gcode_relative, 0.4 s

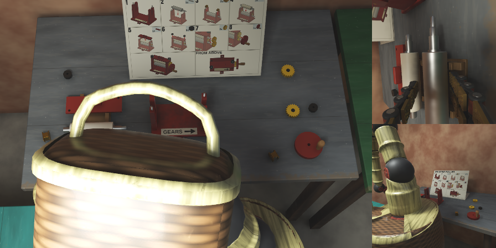R 418 307 52, 73 -25 -64, -62 14 -77, 51. Base. Camera -95 162 1414, 37 -10 -92, -25 -97 0

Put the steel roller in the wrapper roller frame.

G91 G1 X2.1 Y-1.3 Z-4.7 A0.3 B0.1 C-0.1 S28.9
